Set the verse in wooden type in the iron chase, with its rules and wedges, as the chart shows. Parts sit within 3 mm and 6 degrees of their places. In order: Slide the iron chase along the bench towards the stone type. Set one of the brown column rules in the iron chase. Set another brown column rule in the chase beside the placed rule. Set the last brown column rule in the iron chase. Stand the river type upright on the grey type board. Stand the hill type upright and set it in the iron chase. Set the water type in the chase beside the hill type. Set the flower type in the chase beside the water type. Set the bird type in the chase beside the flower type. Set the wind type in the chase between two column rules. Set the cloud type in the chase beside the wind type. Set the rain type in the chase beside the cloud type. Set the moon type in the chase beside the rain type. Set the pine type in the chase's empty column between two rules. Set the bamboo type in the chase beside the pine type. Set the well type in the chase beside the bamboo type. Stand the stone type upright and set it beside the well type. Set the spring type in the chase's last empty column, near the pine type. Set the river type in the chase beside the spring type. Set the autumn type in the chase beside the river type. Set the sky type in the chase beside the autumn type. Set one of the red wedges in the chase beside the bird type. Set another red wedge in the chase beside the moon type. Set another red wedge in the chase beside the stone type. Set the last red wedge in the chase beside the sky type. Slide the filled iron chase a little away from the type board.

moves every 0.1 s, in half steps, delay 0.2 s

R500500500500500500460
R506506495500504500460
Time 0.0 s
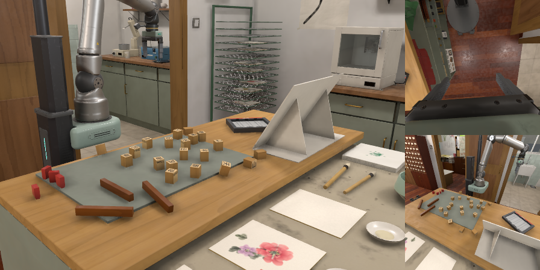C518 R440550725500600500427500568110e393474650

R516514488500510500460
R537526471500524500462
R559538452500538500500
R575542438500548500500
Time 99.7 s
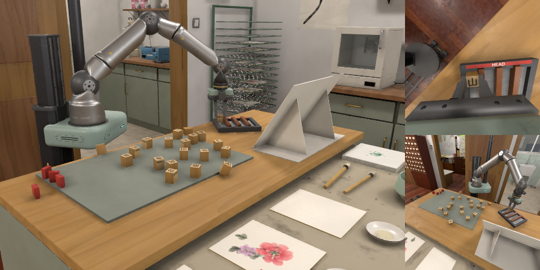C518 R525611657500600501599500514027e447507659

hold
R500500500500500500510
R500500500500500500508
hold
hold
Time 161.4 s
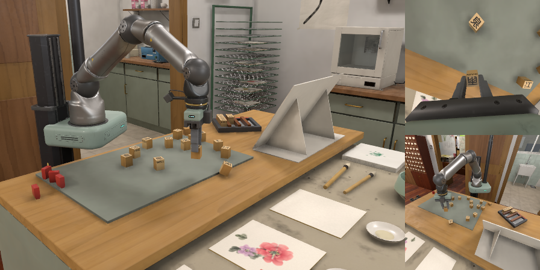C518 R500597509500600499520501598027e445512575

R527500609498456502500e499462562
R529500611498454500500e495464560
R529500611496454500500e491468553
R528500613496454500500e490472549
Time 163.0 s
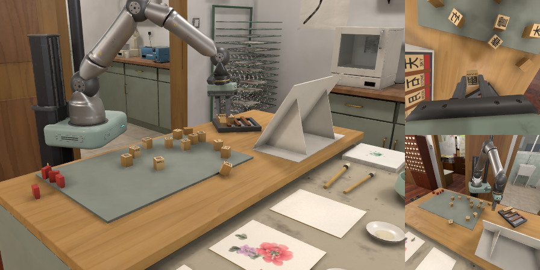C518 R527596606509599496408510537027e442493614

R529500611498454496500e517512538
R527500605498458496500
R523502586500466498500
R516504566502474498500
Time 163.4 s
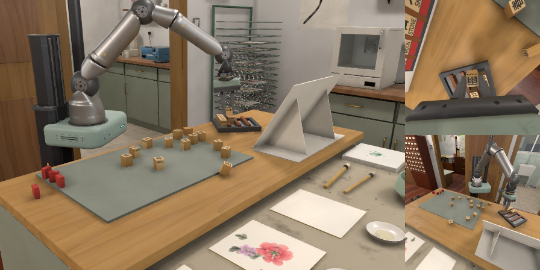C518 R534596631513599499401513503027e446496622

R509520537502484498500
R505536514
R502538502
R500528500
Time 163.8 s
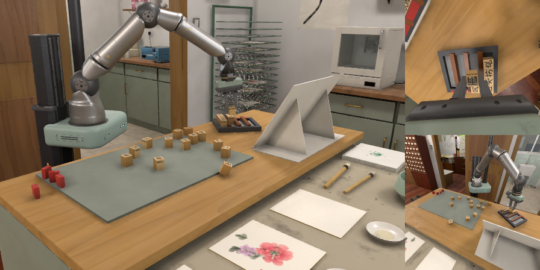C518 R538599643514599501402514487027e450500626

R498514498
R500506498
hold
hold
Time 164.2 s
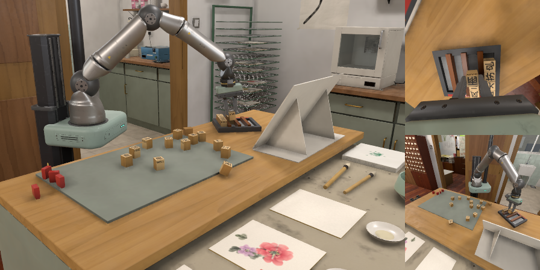C518 R538604644514599502402514487027e452502626

R500500500
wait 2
R500502500
R500506502
R500510502
R498508502498498504500
R496504502497500508500
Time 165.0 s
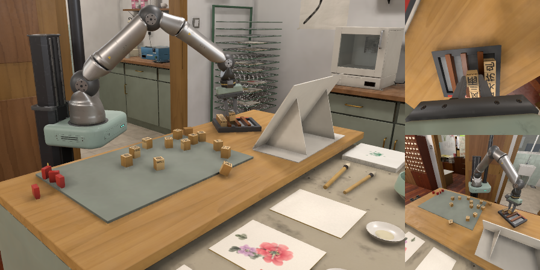C518 R538605644514599502402514487027e453502626

R500504502499500512500
R502506502498500518500
R502508502496500518500
R502510502
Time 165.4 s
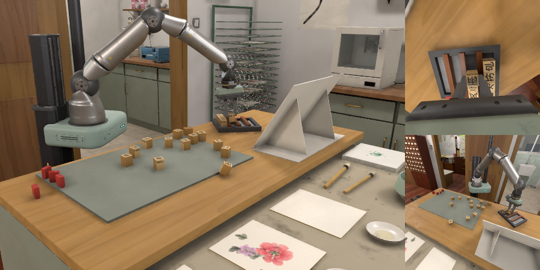C518 R537606644508600500401508486027e455505627

R500510502500500502500
R500510502
R500510502
R500510502
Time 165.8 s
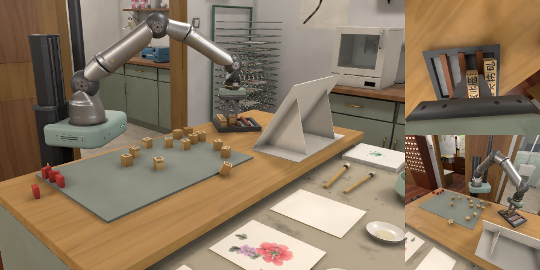C518 R538608644500600499401500486027e458509627

R502512500
R502508500
hold
R500500500
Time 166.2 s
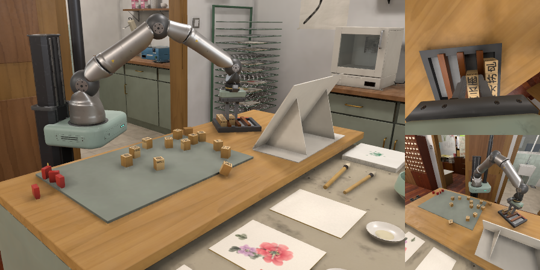C518 R538611645500600499401500486027e459510628

hold
R500500500500500500510
R500500500500500500508
hold
hold
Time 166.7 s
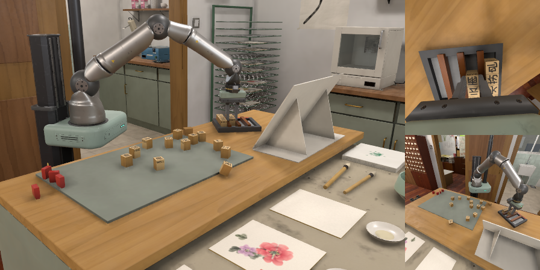C518 R538611645500600499401500486037e459511628

hold
hold
R500480500
R496462498500502500500
R485458487500508500500
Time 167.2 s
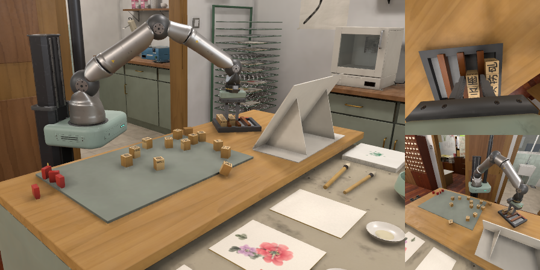C518 R538611645500600499401500486035e460511628

R475466470500516500500
R454480446500530500500
R436492426500542500500
R425498413500548500500
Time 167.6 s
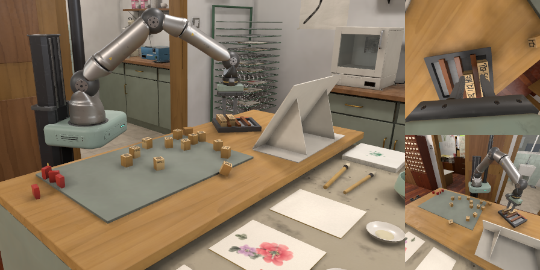C518 R534603640501600499400501496035e455505626

R422500409502552502500
R420500409502552502500
R420500409500552500500
R420500409500552500500
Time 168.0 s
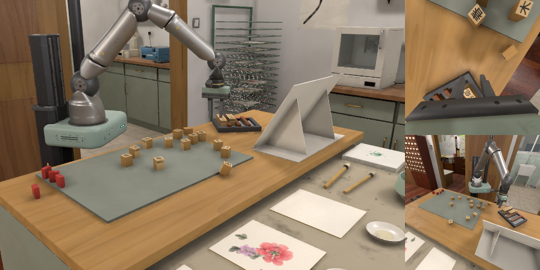C518 R517602621500600500406500534035e443493620

R422500409500552502500e455472486
R422500407500552502500
R420500409500552500500
R420500407500552500500
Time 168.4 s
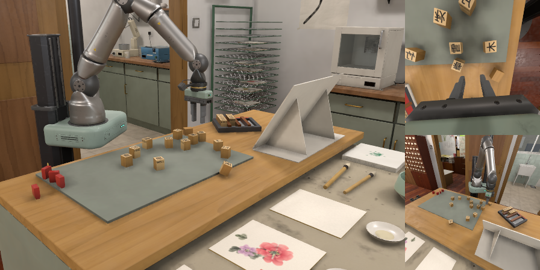C518 R498602601500600500427500568035e432486615

R422500409500550502500
R431500420500544502500
R442502433500538500500
R462508457498526500500
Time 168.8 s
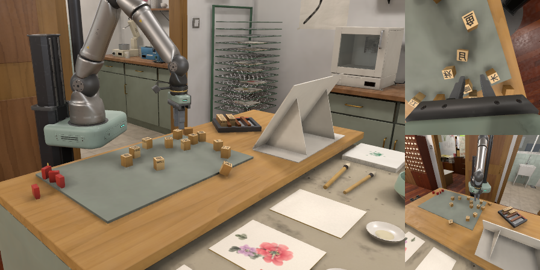C518 R480602580500600500459500591035e423481611

R482512478498512502500
R493510491500504502500
hold
R500502500
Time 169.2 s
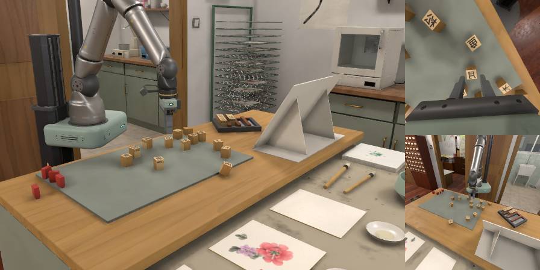C518 R473604572500600500474500597035e420481608

hold
hold
hold
R502514500500500500507
R504530498
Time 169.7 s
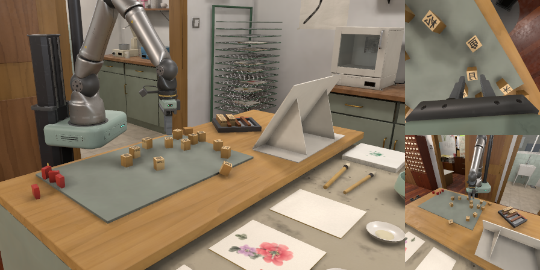C518 R473605572500600500475500597035e421481608

R502536498
R500534500
R500520500
hold
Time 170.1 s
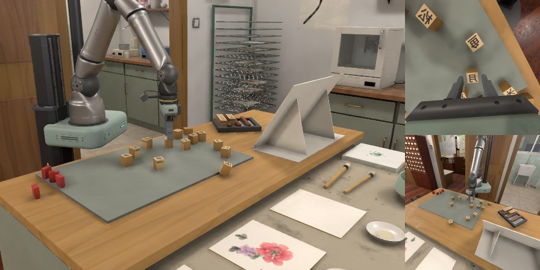C518 R473610572500600500475500597042e425483606

hold
hold
hold
R500500500500502500460
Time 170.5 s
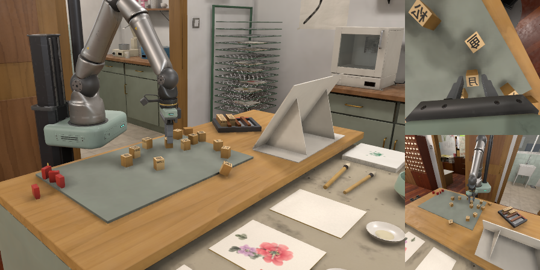C518 R473612572500600500475500597042e426484605

R500500500500502500460
R500500500500500500473
hold
hold
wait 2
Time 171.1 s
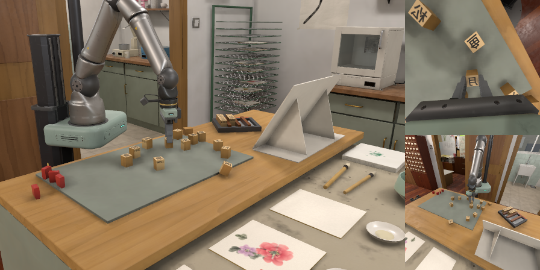C518 R473612572500600500475500597027e426484605

hold
R500482500
R500462500
R500440502
R504428504500504500500
R516444519502514500500
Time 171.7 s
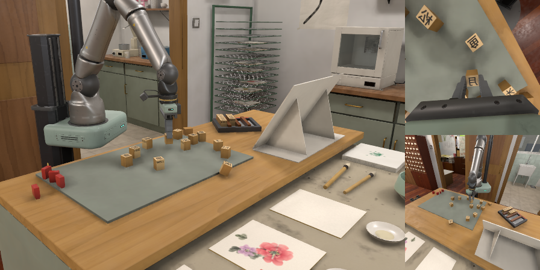C518 R473607572500600500475500597027e423482607

R535470535502524500500
R555488555504540500500
R570496572504554500500
R577500583506560501500
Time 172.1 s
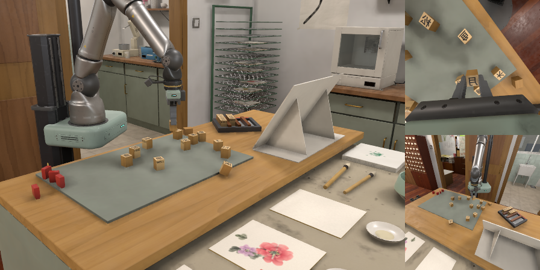C518 R479596578500600501490499599027e418479611

R581500585506560499500
R583500585506562497500e543522542
R583502585504564496500
R583500583504562496500
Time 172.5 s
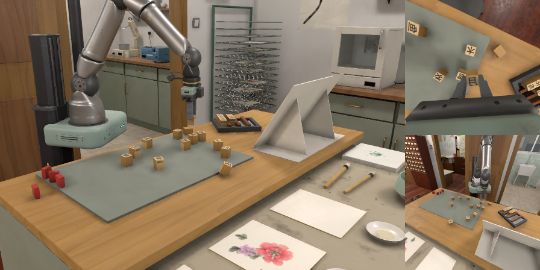C518 R497596596502600505535495594027e426482617

R581500581504562496500
R583500583504562496500
R583500583505562494500
R581500581505562494500
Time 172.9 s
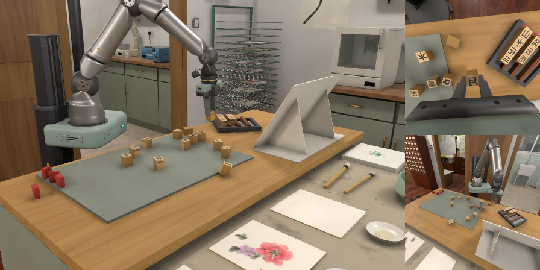C518 R516596614506600506574492567027e436488627

R578500577503560494500
R565502564500548496500
R546506546500536496500
R526520524500520496500
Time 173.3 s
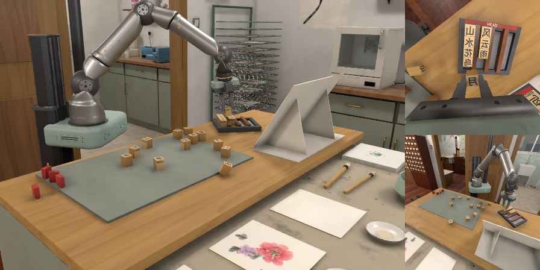C518 R534596632512599503596488527027e445497639

R511534509500508498500
R504536502
R500528500
R498516500
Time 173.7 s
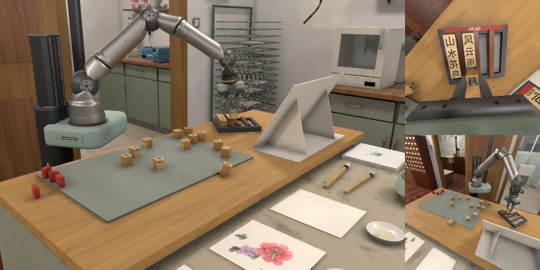C518 R539601636514599502598486514027e449503645

R500506500
R500502500
hold
hold
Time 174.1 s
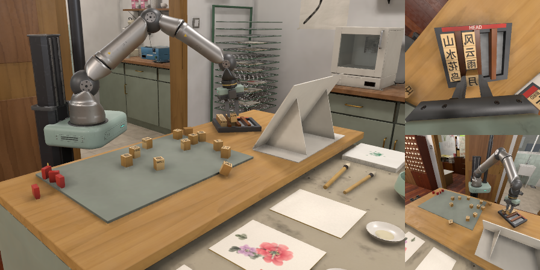C518 R539604637514599502598486514027e451505645

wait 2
R500502502
R500504502
R500508502
R498510502500500502500
R496508502500500504500
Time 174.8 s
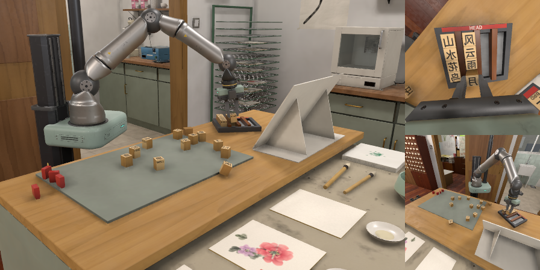C518 R539605637514599502598486514027e451505645

R498504502499500510500
R500504502499500516500
R502506500496500518500
R502508500497500514500
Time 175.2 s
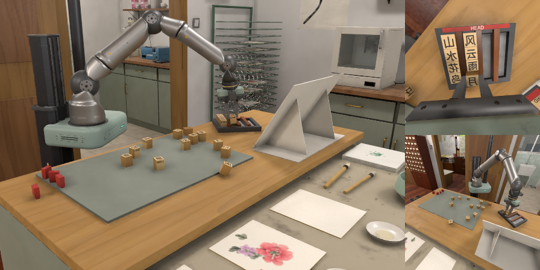C518 R538606637510599501599490514027e452507645

R502510502
R500510504
R500510504
R500512502
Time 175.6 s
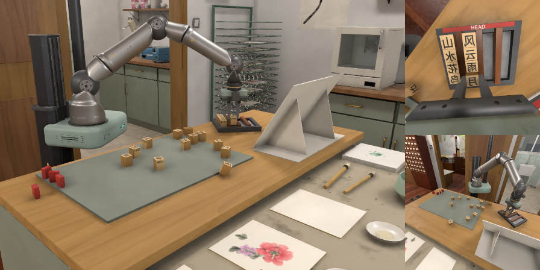C518 R539608637500600500599500514027e457512646

R500512502
R500510502
R500506502
hold
